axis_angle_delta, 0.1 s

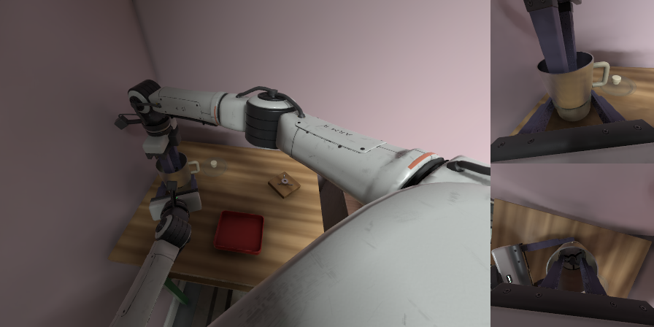R 618 -113 76, 0 0 -100, 79 -61 0, 40. L 618 -112 25, 86 -30 -40, -33 -94 0, 85. Base. Head -35 46. Camera 135 -47 561, 57 -40 -72, -58 -82 0

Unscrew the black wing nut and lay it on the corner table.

right position: 0.0 0.0 0.0; rotation: 0.00 0.00 -1.00 26.0
left position: 0.0 0.1 -0.2; rotation: 0.47 0.87 0.12 0.3; gripper: 7.5
base: 0.0 0.0 0.0
head: 0.1 -0.1
